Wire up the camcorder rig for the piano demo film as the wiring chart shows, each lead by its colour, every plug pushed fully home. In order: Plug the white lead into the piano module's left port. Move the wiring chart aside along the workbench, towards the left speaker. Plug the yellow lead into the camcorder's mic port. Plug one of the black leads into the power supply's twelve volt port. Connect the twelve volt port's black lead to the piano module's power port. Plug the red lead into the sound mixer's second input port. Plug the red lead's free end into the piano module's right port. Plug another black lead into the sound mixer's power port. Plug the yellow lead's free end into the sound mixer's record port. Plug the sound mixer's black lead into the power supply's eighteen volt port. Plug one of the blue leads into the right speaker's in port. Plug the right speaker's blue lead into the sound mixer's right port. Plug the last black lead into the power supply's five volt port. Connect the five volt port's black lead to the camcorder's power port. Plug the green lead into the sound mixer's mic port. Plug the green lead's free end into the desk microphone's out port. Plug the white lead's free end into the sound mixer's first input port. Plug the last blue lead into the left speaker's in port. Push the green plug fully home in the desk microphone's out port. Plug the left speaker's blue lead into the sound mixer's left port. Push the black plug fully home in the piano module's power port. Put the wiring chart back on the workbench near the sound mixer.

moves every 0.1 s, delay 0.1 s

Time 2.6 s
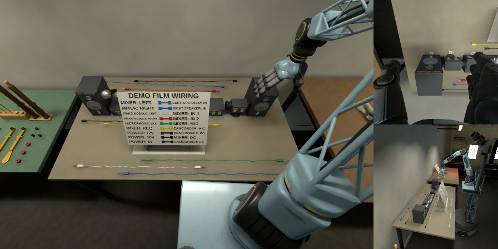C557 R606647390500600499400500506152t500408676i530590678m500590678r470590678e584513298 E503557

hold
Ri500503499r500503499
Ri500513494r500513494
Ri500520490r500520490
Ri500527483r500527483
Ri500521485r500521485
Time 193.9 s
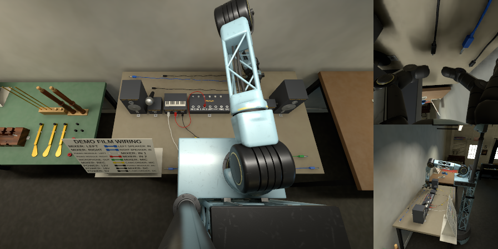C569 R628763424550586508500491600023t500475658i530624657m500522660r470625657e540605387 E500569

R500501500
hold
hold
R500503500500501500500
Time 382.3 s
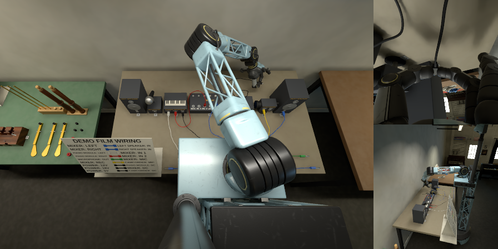C569 R630753424557581485542487590005t500484657i530597675m500512659r470593677e512628383 E500569

R490474469494484492500t500519488m500472480r500501499e462481486
R491477469494483494500
R492478468494483495500
R492479468493484496500
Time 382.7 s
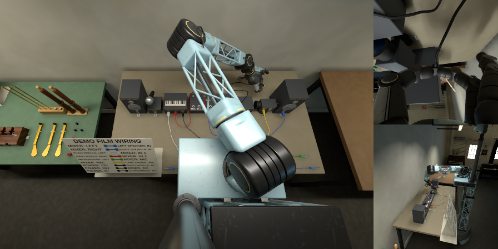C569 R626742411568573495517491598005t500484657i530595676m500512659r470594676e497618377 E500569

R493481469493484497500
R495484471494483498500
R496486472494483499500
R497488473494483500500
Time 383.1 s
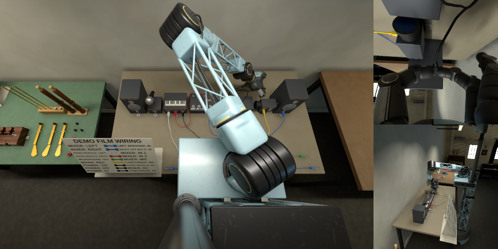C569 R622733396570571508487501599005t500484657i530595676m500513659r470594676e496599374 E500569

R498490474494483501500
R500493475494483503500
R501494476495483504500
R502496477495483505500
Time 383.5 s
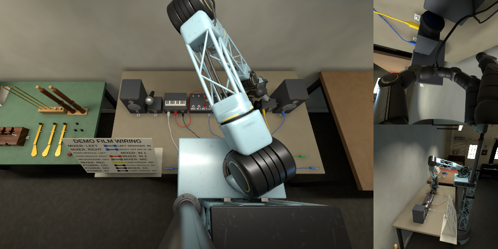C569 R621729385565574520462509592005t500484657i530595676m500513659r470594676e508585375 E500569

R503498478495483505500
R505499480496483506500e555477505
R507501481497483508500e561478504
R509502482497484509500e563483502
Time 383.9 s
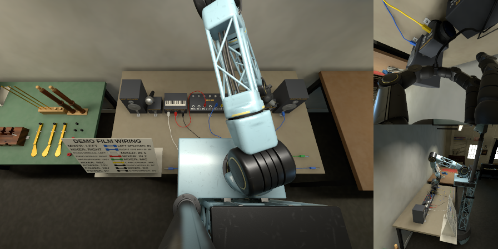C569 R622728377552580530439510578005t500484657i530595676m500513659r470594676e529575377 E500569

R509504482497484509500e564486501
R509505484498484509500
R511507484498485510500
R513509485499486511500
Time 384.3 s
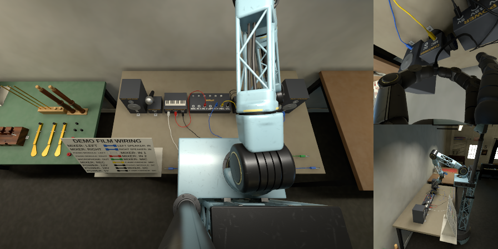C569 R624729370536586537423505563005t500484657i530595676m500513659r470594676e548572378 E500569

R514510486499486511500
R514511486499486511500
R515513487500487512500
R516515488501488512500
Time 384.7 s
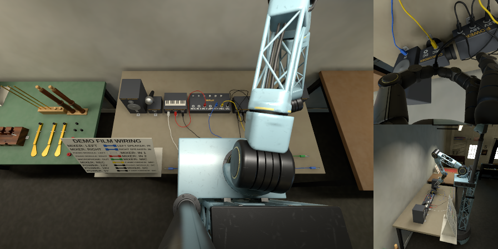C569 R628734364511590542410492543005t500484657i530595676m500513659r470594676e580573374 E500569

R517517489501488513500
R517520491501487514500
R518522491502487514500
R519525493502488514500
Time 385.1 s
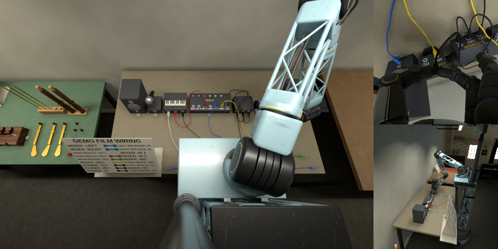C569 R633741361490590543407476528005t500484657i530595676m500513659r470594676e598578370 E500569

R518527494502489514500
R515529497503490514500t500517489m500473481
R513529500503491514500t500515490i500499501m500475483
R509526502503492512500t500512493i500498501m500480488r500498501
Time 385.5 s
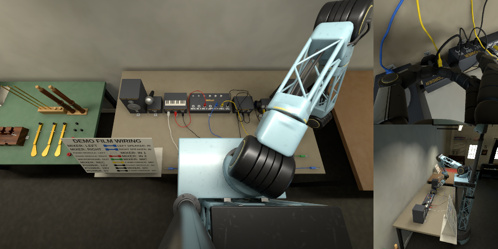C569 R639753359461582543412453509005t500484657i530595676m500513659r470594676e621599363 E500569

R506521503503494509500t500509495i500497501m500484491
R503514503502497505500i500499500m500485492r500499501
R502508502501499503500r500501500
Ri500502499
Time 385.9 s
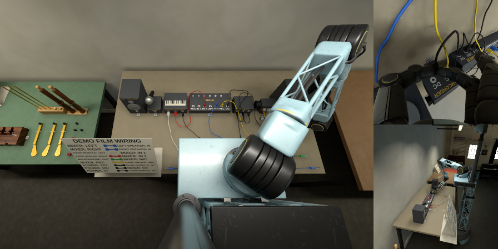C569 R641761359449575542418443501005t500484658i530592677m500512660r470593677e627609361 E500569

R499501500
R499501500500500499500
hold
R500500500
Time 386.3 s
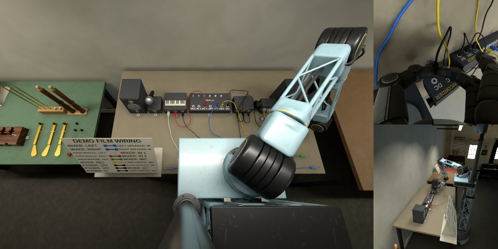C569 R642762360448575542418443501005t500484658i530594676m500512660r470594677e627610361 E500569

hold
hold
R500500503
R500499506
R500499509
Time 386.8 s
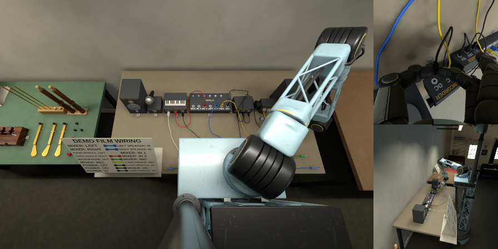C569 R642762361448575542418443501005t500484658i530594676m500512660r470594677e627610361 E500569

R500500511501499500500
R500500512
R501500511501500500500
R501499510
